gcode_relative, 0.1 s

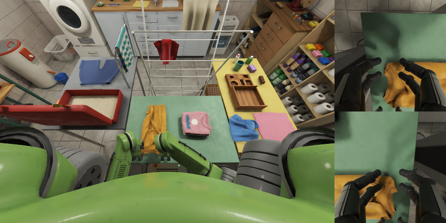R 204 10 861, 0 0 -100, -100 0 0, 40, tips 19 -28 146, 18 28 147, -18 28 147, -18 -28 147. L 204 177 860, 0 0 -100, 100 0 0, 39, tips 18 28 147, 18 -28 147, -18 -28 147, -18 28 147. Base. Head 0 62. Camera 94 0 1597, 47 0 -88, 0 -100 0

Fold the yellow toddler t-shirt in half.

T1 G91 G1 X0.0 Y0.6 Z-4.3 A0.0 B0.0 C0.0 S40.0
T2 G91 G1 X-0.3 Y0.0 Z-4.5 A0.0 B0.0 C0.0 S38.9
